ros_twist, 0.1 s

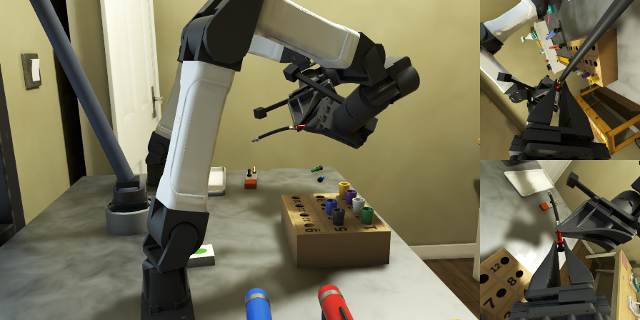R 366 -37 194, -6 87 -49, 51 45 73, 13. L 356 -2 188, -25 -91 -32, 54 14 -83, 11. Camera 65 -876 340, 18 95 -24, 98 -19 -3

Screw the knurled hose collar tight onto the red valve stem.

right_twist: {linear: {x: 0.000, y: 0.000, z: 0.000}, angular: {x: 0.00, y: 0.00, z: 0.00}}
right_gripper: {position: 0.002}
left_twist: {linear: {x: -0.001, y: -0.002, z: 0.002}, angular: {x: 0.44, y: -0.71, z: 0.10}}
left_gripper: {position: 0.008}
